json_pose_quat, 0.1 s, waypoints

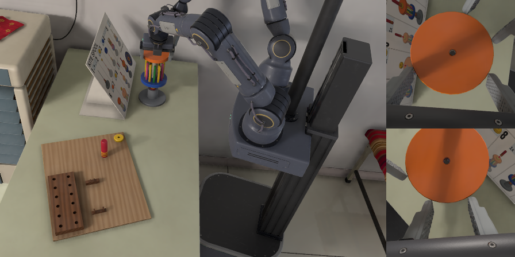R 516 -121 242, 14 37 -92, 93 -38 -1, 47. L 527 -26 245, 14 -38 -92, -94 -33 -1, 99. Base. Camera 154 1208 1100, 10 -72 -69, -95 -27 14
{"right": {"position": [0.516, -0.121, 0.242], "rotation": [0.117, -0.812, -0.547, -0.168], "gripper": 0.047}, "left": {"position": [0.527, -0.026, 0.245], "rotation": [0.116, 0.797, -0.568, 0.170], "gripper": 0.099}, "base": [0.000, 0.000, 0.000]}

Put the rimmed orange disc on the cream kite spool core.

{"right": {"position": [0.517, -0.118, 0.241], "rotation": [0.119, -0.811, -0.546, -0.172], "gripper": 0.046}, "left": {"position": [0.525, -0.030, 0.243], "rotation": [0.124, 0.791, -0.574, 0.169], "gripper": 0.098}}
